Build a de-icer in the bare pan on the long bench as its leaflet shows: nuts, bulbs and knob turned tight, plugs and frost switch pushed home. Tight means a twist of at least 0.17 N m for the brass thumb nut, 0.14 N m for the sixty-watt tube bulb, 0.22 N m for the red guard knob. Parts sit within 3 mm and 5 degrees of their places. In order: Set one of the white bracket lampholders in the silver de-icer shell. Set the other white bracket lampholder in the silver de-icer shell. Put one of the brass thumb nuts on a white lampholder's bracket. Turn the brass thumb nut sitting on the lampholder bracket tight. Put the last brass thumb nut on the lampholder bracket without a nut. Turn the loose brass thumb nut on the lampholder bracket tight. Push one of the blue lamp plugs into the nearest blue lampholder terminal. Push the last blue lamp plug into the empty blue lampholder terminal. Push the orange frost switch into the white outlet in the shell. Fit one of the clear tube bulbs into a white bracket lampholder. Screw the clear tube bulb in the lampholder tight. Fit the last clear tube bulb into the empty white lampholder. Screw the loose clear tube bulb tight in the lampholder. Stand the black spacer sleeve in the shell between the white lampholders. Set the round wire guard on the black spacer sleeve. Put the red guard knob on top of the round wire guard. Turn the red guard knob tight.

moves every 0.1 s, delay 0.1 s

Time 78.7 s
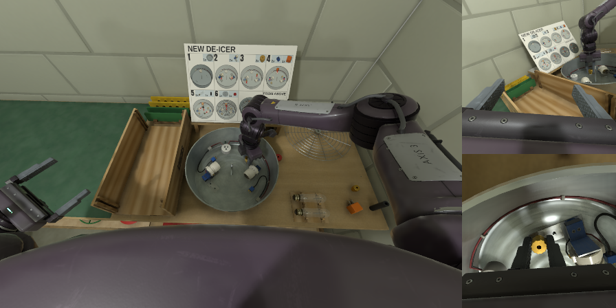C560 R523668344500600500523500403024e579567308 L400605297560507580574534442110e383531211

R500499499500553500500
R500499499500553500500
R500499499500554501500e502511496
R500499499500554501500
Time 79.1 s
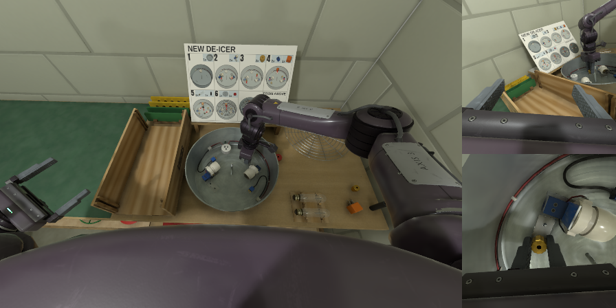C560 R523668344500600500445500417024e581573306 L400605297560507580574534442110e383531211

R501499499500555500500e499510497
R502500498500551500500e498503500
R501500499500531500500
hold
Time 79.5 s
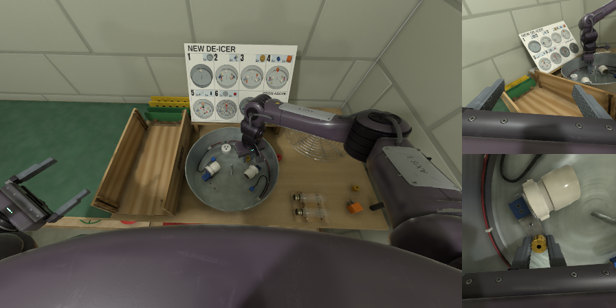C560 R523668344500600500405500470024e581575305 L400605297560507580574534442110e383531211

R501500499500502500500
hold
R501500499500500500512
hold
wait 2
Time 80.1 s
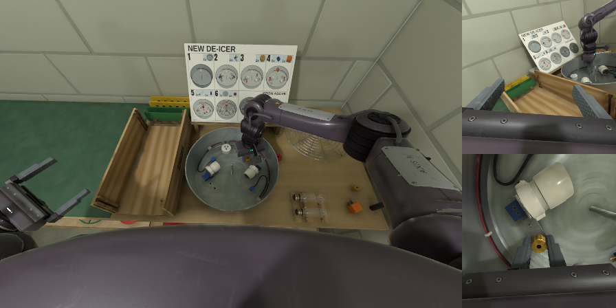C560 R523668344500600500404500472030e581575305 L400605297559507580574534442110e383531211

hold
hold
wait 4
R500499499
hold
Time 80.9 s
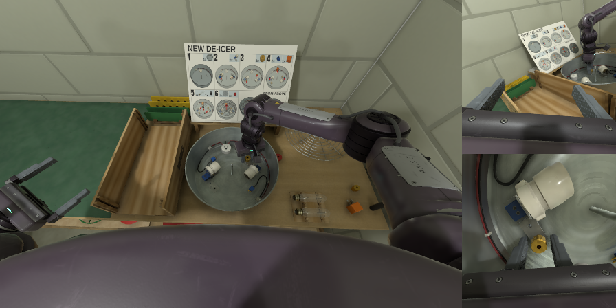C560 R523668344500600500404500472036e581575305 L400605297560507580574534442110e383531211

hold
hold
R501475499500498501500e504478506
R502452499500496501500e508456510
R505447498500494500500e508450508
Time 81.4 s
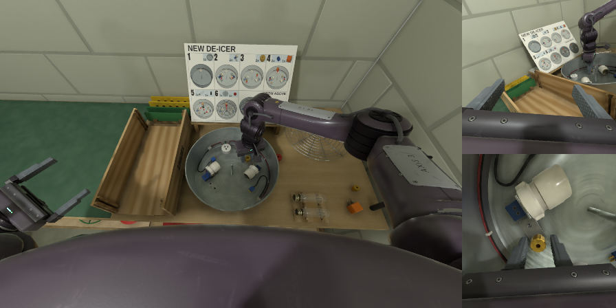C560 R523661344499600500405499469036e583565307 L400605297560507580574534442110e383531211

R510454495500491499500e508453504
R519464493500486500500e515456498 Le500500501
R529474490500480500500e521462492
R539484486500474500500e529472486
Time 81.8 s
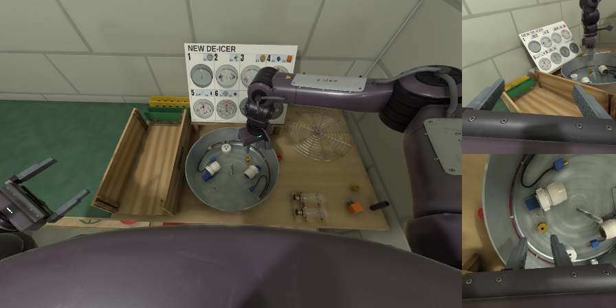C560 R529643342500600501412500453036e591546306 L401605297560507580574534442110e383531211

R546492484499470500500
R550497483499468500500
R551499483500467500503
R552500482500466500500
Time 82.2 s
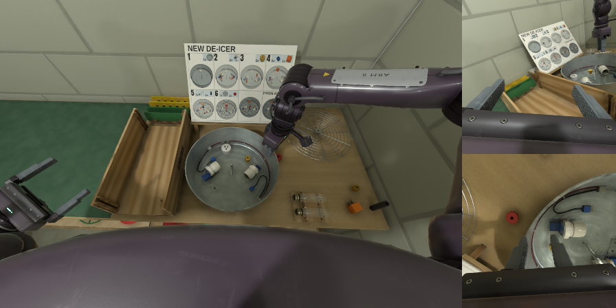C560 R549640335500600500443500418036e608541296 L400605297560507580574534442110e383531211

R552500482500465500500e533492468
R552499482500465500500
R552499481500466499504
R552500482500466499500
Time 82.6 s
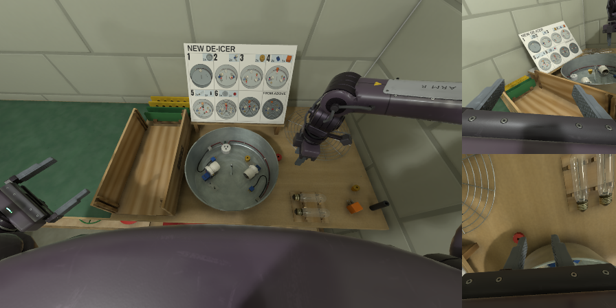C560 R572639328499600500492500400040e623538280 L400605297560507580574534442110e382531211

R552500482500465500500
R553500482500465500500
R552500482500466500500e519516458
R552500482500466500500
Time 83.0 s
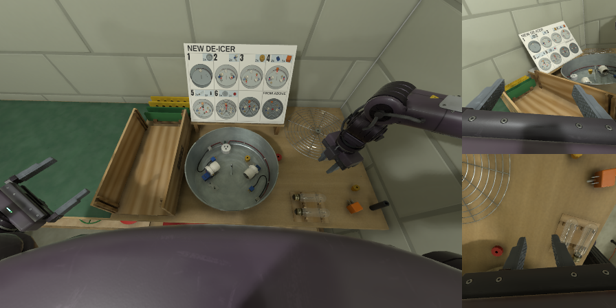C560 R595640320499600500544500410040e633543260 L400605297560507580574534442110e382531212

R552501482500465499500
R549502483501466499500
R546504484501468500500
R539508486500472500500
